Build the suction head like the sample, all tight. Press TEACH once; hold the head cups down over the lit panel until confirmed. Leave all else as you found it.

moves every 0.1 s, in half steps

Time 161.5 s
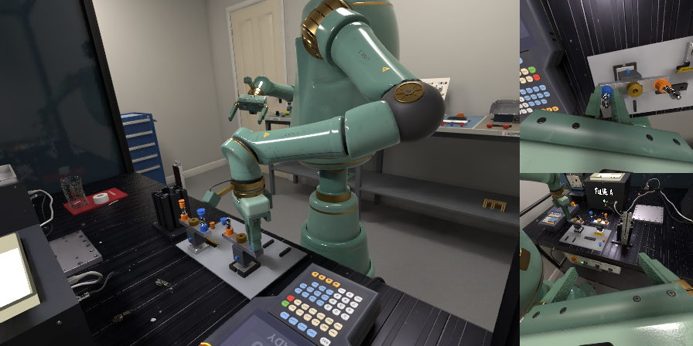C519 R481540517466552422406487532110e554524606 L489588382500600501474499597018e555517358

L497498499500618500500e489482487
L499498498500618500500
L499498498498610501514
L499498498498572501513e494490494
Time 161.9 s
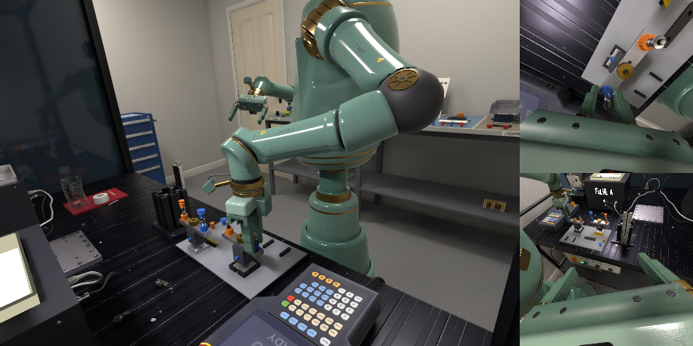C519 R481540517466552422406488532110e554524606 L488588382500600500551500586032e552513355

L500500500
hold
L500500500500490500500
L500498500500450500500
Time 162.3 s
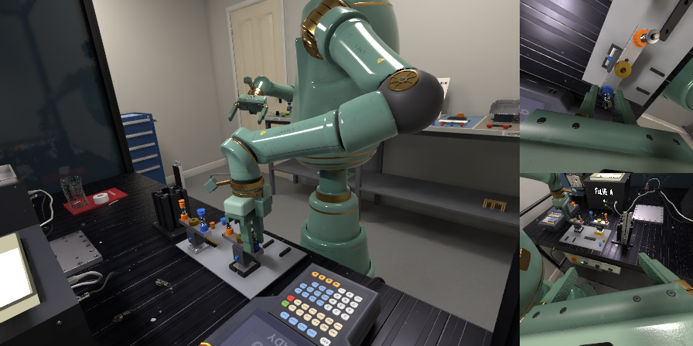C519 R481540517466552422406487532110e554524606 L488588382500600500554500584031e552513355

L500498500500406500500e510516511
L500500500501380502500
L500500500498376501500e514524516
L503500501498376501500
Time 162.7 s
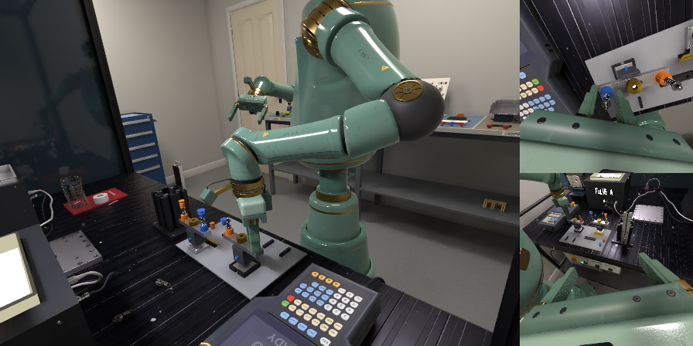C519 R482540517466552422406487532110e554524606 L488588382500600500480500598031e554517357

L501500502500376500500e510522516
L500500500500376500500
L500500500500376500500e508522516
L502500499500376500500
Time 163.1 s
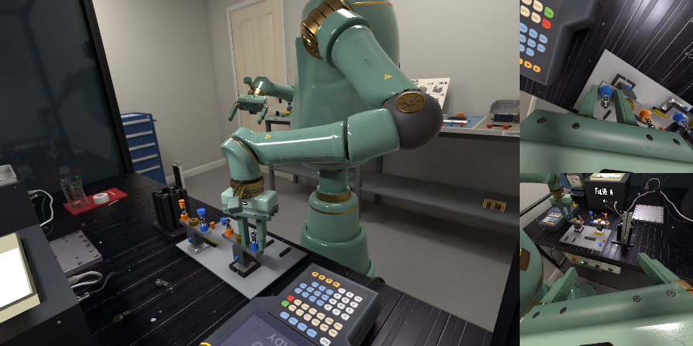C519 R481540517466552422406488532110e554524606 L488588382500600500407500536031e556521360

L502500499500376500500e509522518
L500498500497376499500e507524519
L500500500497374499500
L500500500498374501500e507522519
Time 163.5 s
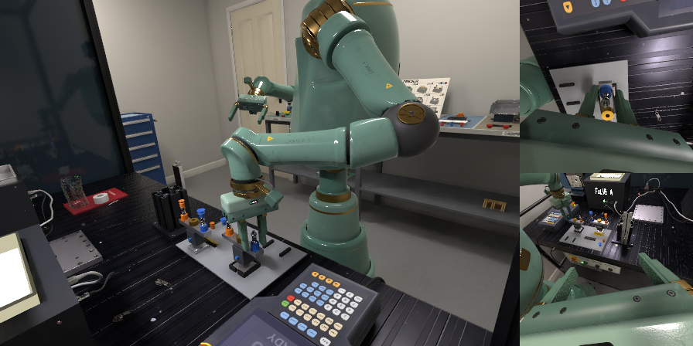C519 R481540517466552422406488532110e554524606 L488588382500600500414500449031e558525364

L500500500500376500500
L501500502500376500500e505522521
L502500499500376500500
L502500499500376500500e506522523
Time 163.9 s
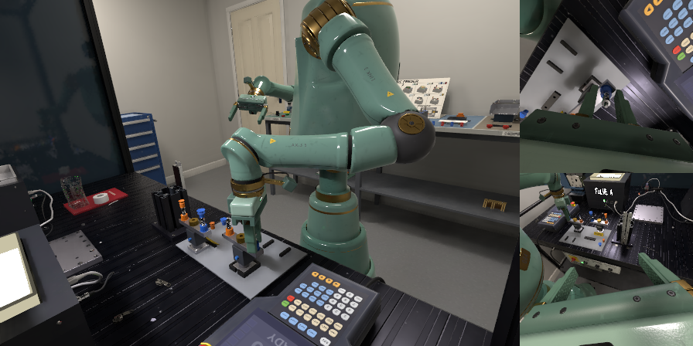C519 R481540517466552422406487532110e554524606 L488588382500600500486500401031e560530368

L500498500500376500500
L500500500498376501500e502522525
L500500500497376499500
L501500502500376500500e501522527
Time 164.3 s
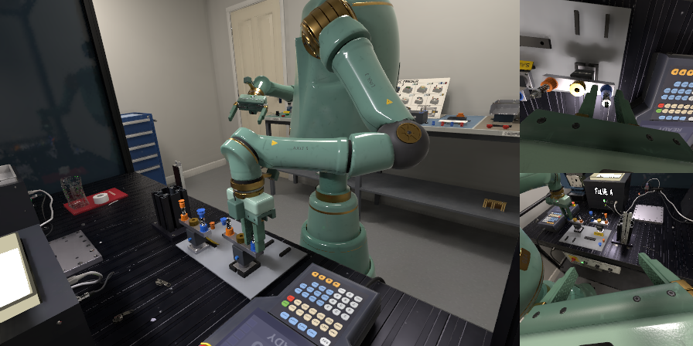C519 R481540517466552422406487532110e554524606 L488588382500600500568500427031e560534373

L501500502500376500500
L502500499500376500500e502524529
L500498500498384501470
L500500500500426500500
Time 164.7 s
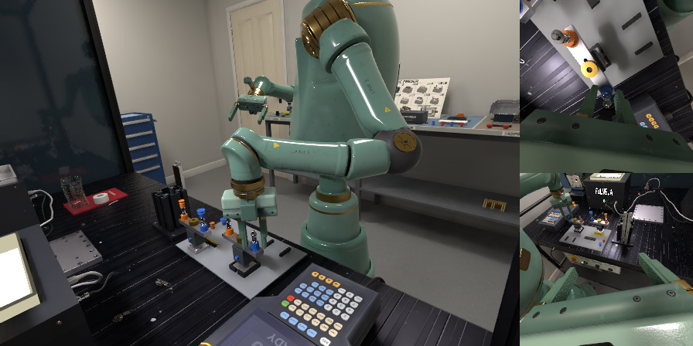C519 R481540517466552422406488532110e554524606 L488588382500600500600500502019e561538378

L500500500500472500500
hold
hold
L500500500500500500500
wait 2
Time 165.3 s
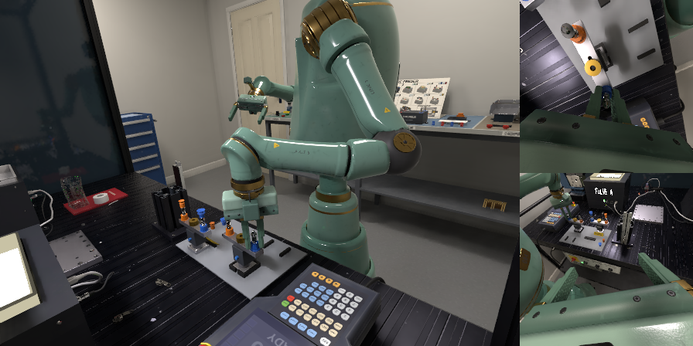C519 R481540517466552422406487532110e554524606 L488588382500600500600500508018e561539379

L500500500500550500500e500494494
L500500500500600500500
L500500500500622500500e500480475
L500500500500624500500
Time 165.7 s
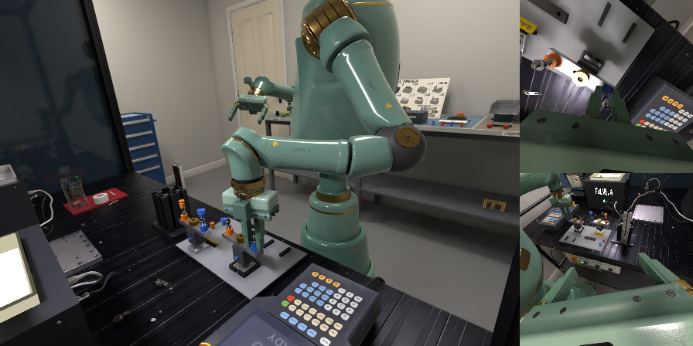C519 R482540517466552422406487532110e554524606 L488588382500600500583500444018e561536376

L500500500502624499500e496480476
L500500500502624499500
L500500500500624500500e495480479
L500500500500624500500
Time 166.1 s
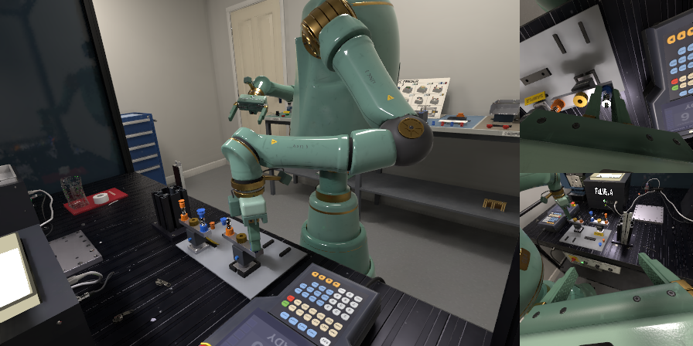C519 R482540517466552422406487532110e554524606 L489588382500600500508500400018e560532371

L500500500500624500500e495480479
L498500501500624500500e493482479
L498500501499624498500e491482480
L498500501502624499500
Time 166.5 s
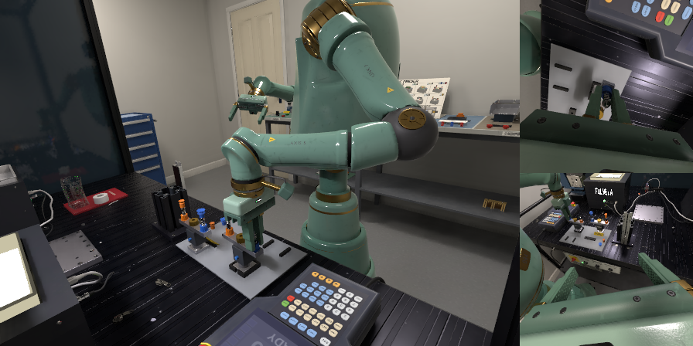C519 R482540517466552422406487532110e554524606 L488588382500600500427500432018e559527366

L499500498502626499500e493480481
L500500500500626500500
L500500500500624500500e492480484
L500500500500624500500
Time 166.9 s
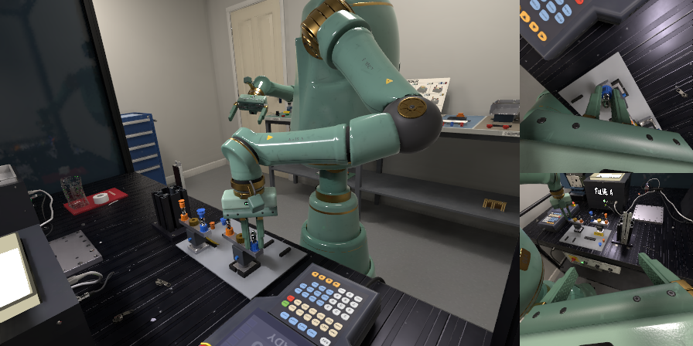C519 R482540517466552422406487532110e554524606 L488588382500600500401500514018e558523362

L500500500500624500500e490480484
L498500501500624500500
L497500499499624498500e488482485
L499500498499624498500
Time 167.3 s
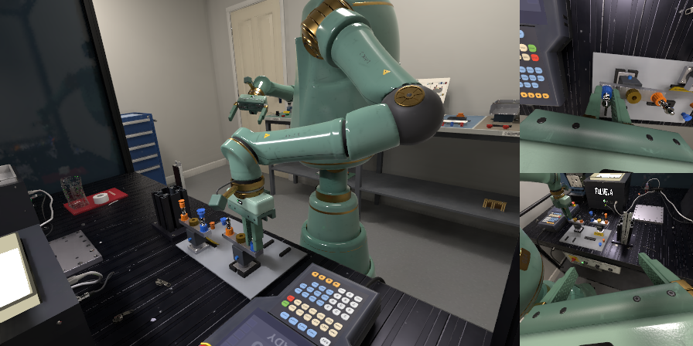C519 R482540517466552422406487532110e554524606 L488588382500600500450500586018e555518359

L499500498500624500500e491480486
L499500498500624500500
L499500498500624500500e486480486
L497500499500616500515
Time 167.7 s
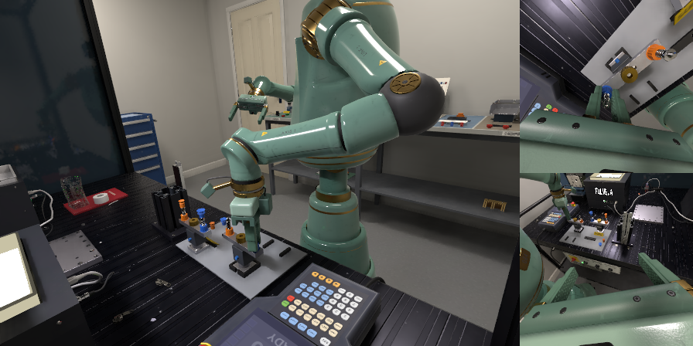C519 R482540517466552422406488532110e554524606 L489588382500600501535499594018e553514355

L497500499498576501513
hold
L503498501500504500500
L503498501500492500500
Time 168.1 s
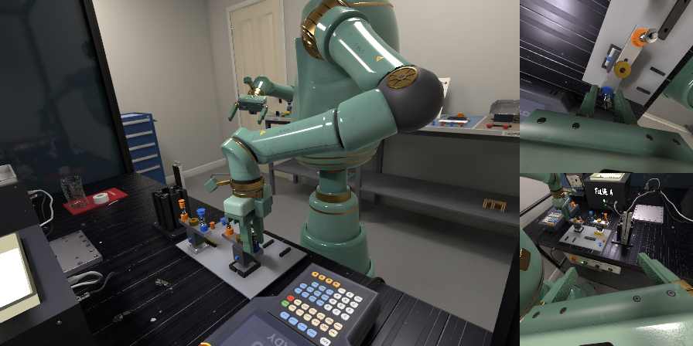C519 R481540517466552422406487532110e554524606 L488588382500600500555500583031e552512354

L502500499500450500500e507512508
L500500500500404500500
L500500500500380500500e514526516
L500498500500376500500
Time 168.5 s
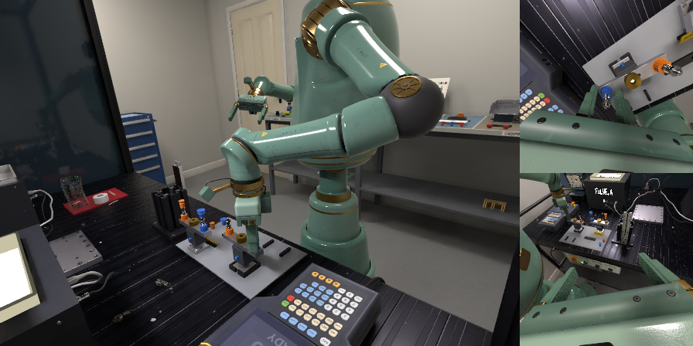C519 R481540517466552422406487532110e554524606 L488588382500600500503500600031e554515356

L500500500500376500500e512524517
L500500500498376501500
L500500500498376501500e510524518
L502500499500376500500
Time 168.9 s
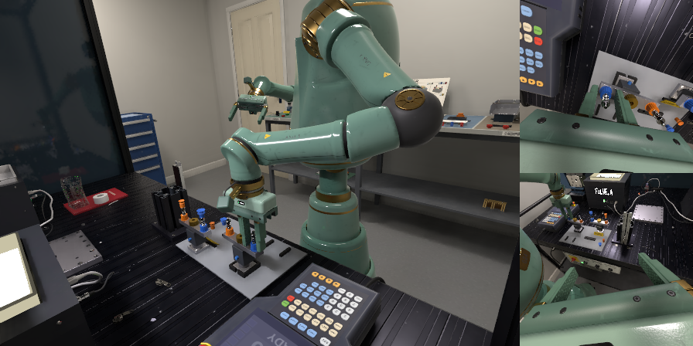C519 R481540517466552422406488532110e554524606 L488588382500600500417500556031e556520359

L503500501500376500500e509524518
L500500500500376500500
L500500500498376501500e507524521
L500498500497376499500
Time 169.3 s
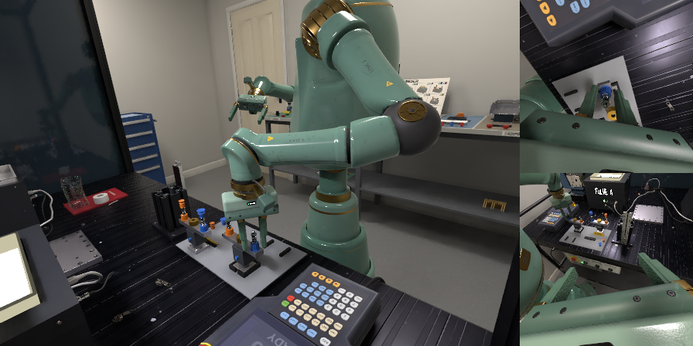C519 R481540517466552422406487532110e554524606 L488588382500600500402500481031e558524363

L501500502500374500500e505522521
L501500502500374500500
L500500500500376500500e506524523
L502500499500376500500
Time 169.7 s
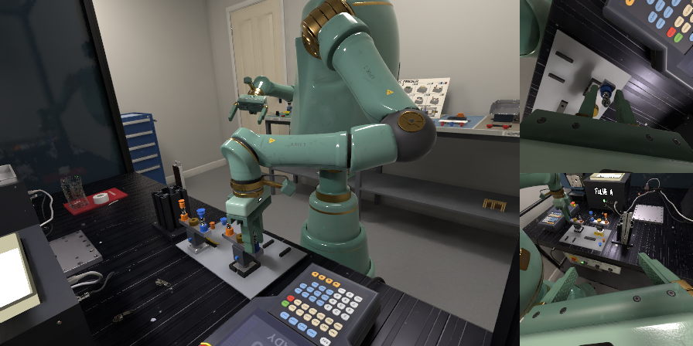C519 R481540517466552422406487532110e554524606 L488588382500600500454500411031e559529367

L502500499500376500500e506522523
L500498500500376500500
L500500500500376500500e502522525
L500500500499376498500
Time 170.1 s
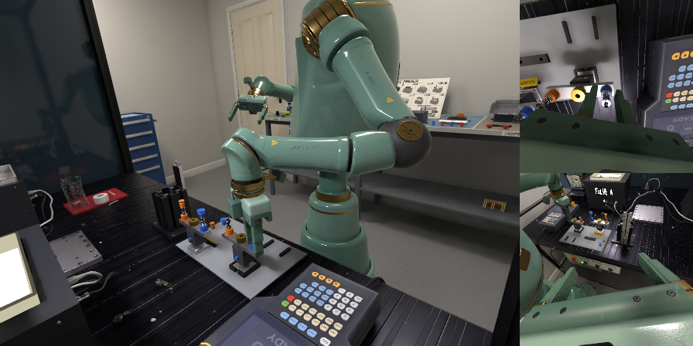C519 R481540517466552422406487532110e554524606 L488588382500600500551500414031e560533372

L500500500497376499500e501524527
L500500500498376501500
L501500502500376500500e502524529
L501500502500384500469
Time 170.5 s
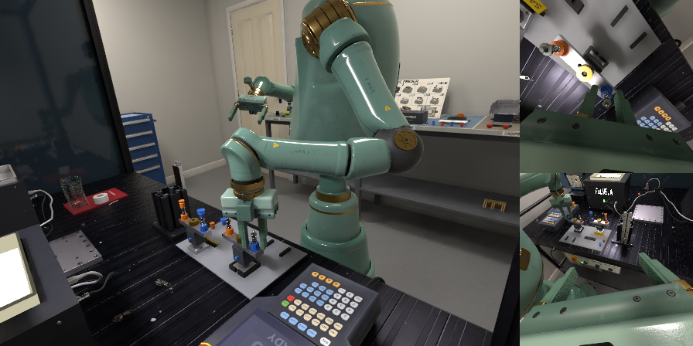C519 R482540517466552422406488532110e554524606 L488588382500600500599500485028e560538378

L500500500500426500500
L500500500500470500500
hold
hold
hold
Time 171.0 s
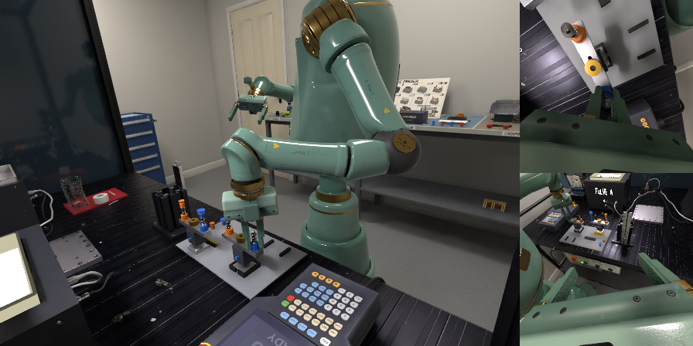C519 R481540517466552422406487532110e554524606 L488588382500600500600500508017e560539379

L500500500500550500500e500494494
L500500500500600500500
L500500500500624500500e500480475
L500500500500624500500
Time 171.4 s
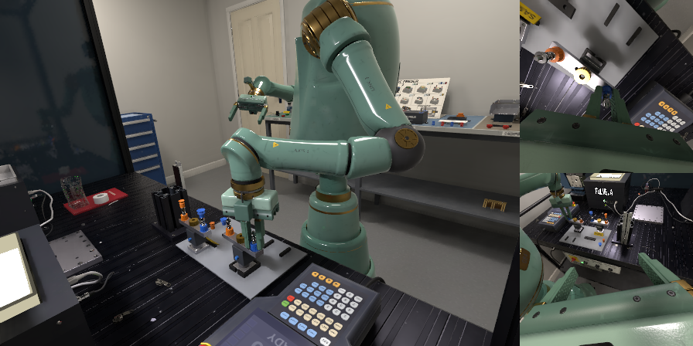C519 R482540517466552422406487532110e554524606 L488588382500600500588500453017e560536376

L500500500500624500500e498480475
L500500500500624500500
L500500500502624499500e496480476
L500500500502624499500
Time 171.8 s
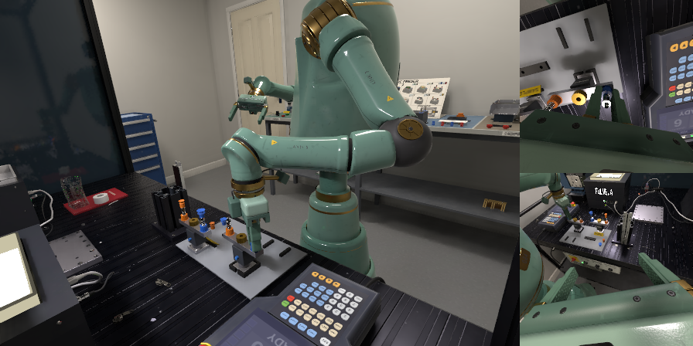C519 R482540517466552422406487532110e554524606 L488588382500600500519500402017e560532371

L500500500500624500500e495480480
L500500500500624500500
L498500501502624499500e493480479
L498498501502624499500
